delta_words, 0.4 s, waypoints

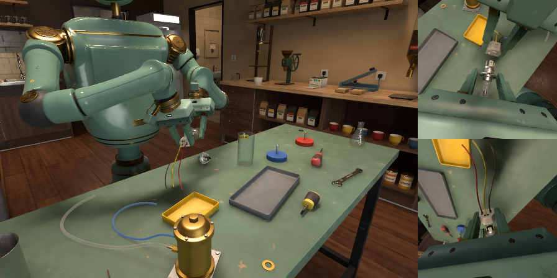R -73 246 661, 28 93 23, -93 20 31, 31. L -49 246 724, -9 82 -56, -95 11 31, 42. Base. Camera 392, 0 34 94, 100 0 0

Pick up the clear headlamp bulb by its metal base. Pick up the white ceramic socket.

R right 5 away 9 tipaway 2 tipright 2 close 31 L right 0 close 10 B500500500
